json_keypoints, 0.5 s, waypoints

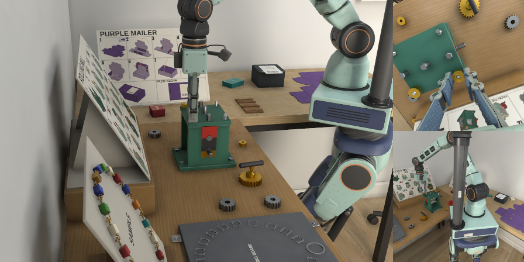R 370 397 174, 0 0 -100, -49 87 -1, 24. Base. Camera -116 1446 633, 37 -83 -41, -91 -42 3
{"arm": {"points": [369.1, 397.2, 294.4, 380.5, 377.4, 174.6, 358.7, 416.0, 174.3]}, "base": [0.0, 0.0, 0.000]}

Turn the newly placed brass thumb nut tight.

{"arm": {"points": [368.0, 396.0, 294.3, 362.1, 378.0, 174.3, 375.2, 414.3, 174.4]}, "base": [-0.3, 0.1, 0.000]}
